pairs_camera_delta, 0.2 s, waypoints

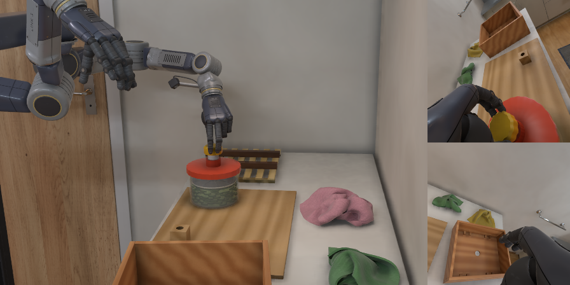R -203 -118 1111, 3 96 28, 85 12 -52, 96, tips 15 -12 123, 21 106 124, 4 106 125, -13 107 122, -28 104 102. L -3 10 1626, 4 96 28, -20 -27 94, 40, tips 13 -18 124, 26 -72 125, 6 -74 125, -10 -43 56, -22 -41 51. Base. Camera 639, -3 -96 -28

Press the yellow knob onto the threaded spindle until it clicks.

R: position x=+2 y=+1 z=+0 rotation rx=-0.1 ry=+0.0 rz=+0.1 | L: position x=+0 y=+14 z=+5 rotation rx=+0.3 ry=+0.0 rz=+0.5 grip=-15 thumb thumb_x=+7 thumb_y=-50 thumb_z=-21 index index_x=-4 index_y=+26 index_z=-8 middle middle_x=-1 middle_y=+27 middle_z=-11 ring ring_x=+0 ring_y=+0 ring_z=+0 little little_x=+0 little_y=+0 little_z=+0 | base forward=+0 left=+0 turn_left=+0.0
